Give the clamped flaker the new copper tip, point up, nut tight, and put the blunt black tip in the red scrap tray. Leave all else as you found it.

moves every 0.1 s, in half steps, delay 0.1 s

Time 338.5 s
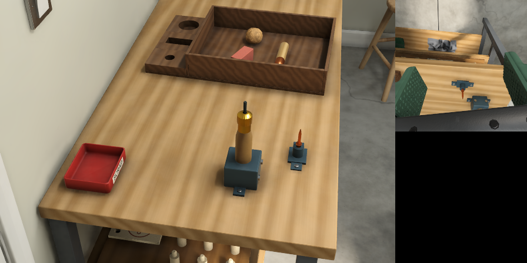C539 R619652479499600499507499400094e702608496

hold
B503500499
B511500497
B521500493
B531500489
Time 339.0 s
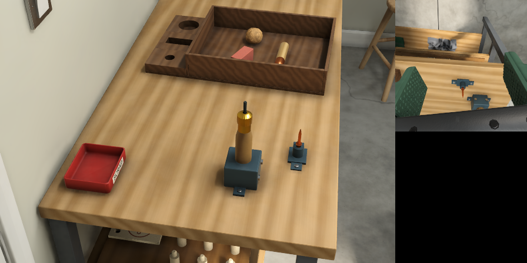C539 R615652479499600499507499400094e700608496

B540499486
B549499484
B555499483
B560499483
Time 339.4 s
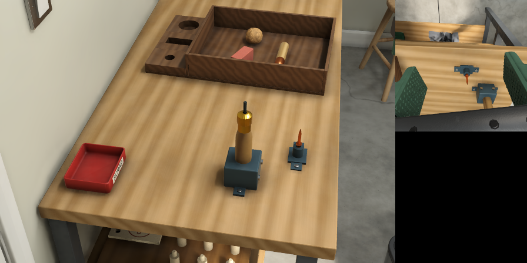C539 R599652483499600499503499400094e683608496

B564499480
B566499480
B565499479
B564499480
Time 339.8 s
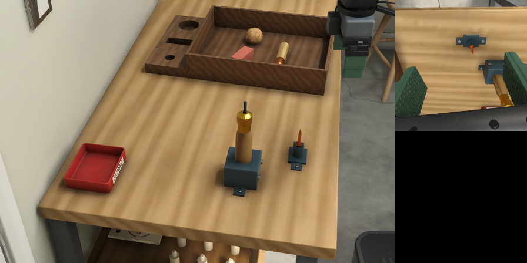C539 R566652490499600499496499400094e654608497

B560499481
B555499483
B549499485
B541499488
